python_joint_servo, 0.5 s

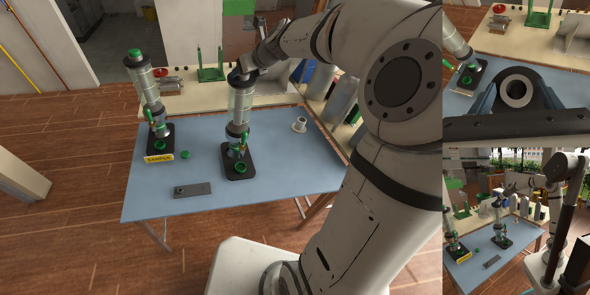R joints -19 10 101 37 29 130, 623 262 1221, 54 50 -68, 68 -73 0, 68. Torso joints 516. Base. Camera -2 170 1544, 63 17 -76, 26 -96 0
arm.servo_j([-0.329, 0.182, 1.762, 0.649, 0.513, 2.261])
arm.gripper.move(0.068)
torso.move(0.516)
base.move(0.000, 0.000, 0.000)

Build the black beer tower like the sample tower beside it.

arm.servo_j([-0.322, 0.151, 1.775, 0.629, 0.526, 2.285])
